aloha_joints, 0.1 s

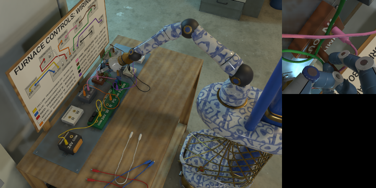R joints 16 61 32 79 38 -7 -69, 804 92 898, 76 24 -60, 58 17 80, 15, tips 0 28 102, 9 3 143, -8 3 143. Torso joints 538. Base. Camera 132 1041 2071, 26 -58 -77, -91 -41 1
[0.282, 1.072, 0.563, 1.373, 0.655, -0.131, -1.200, 0.10, 0.000, 0.028, 0.102, 0.009, 0.003, 0.143, -0.008, 0.003, 0.143, 0.538, 0.000, 0.000, 0.000]

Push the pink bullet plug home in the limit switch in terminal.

[0.283, 1.098, 0.566, 1.363, 0.645, -0.134, -1.202, 0.13, 0.000, 0.028, 0.101, -0.011, -0.003, 0.130, 0.012, -0.003, 0.130, 0.537, 0.000, 0.000, 0.000]
